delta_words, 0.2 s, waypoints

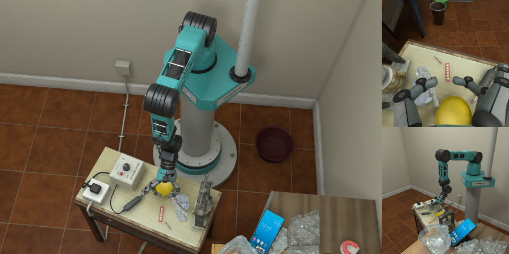R -69 1719 687, -10 69 -71, -99 -7 7, 23, tips 0 -20 108, 19 86 109, 0 18 109, -19 86 109. Camera 2391, 2 86 51, 100 -2 0

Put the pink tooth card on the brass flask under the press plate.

R left 1 down 4 near 1 tipaway 0 open 1t500500500i500501500m500501500r500501500
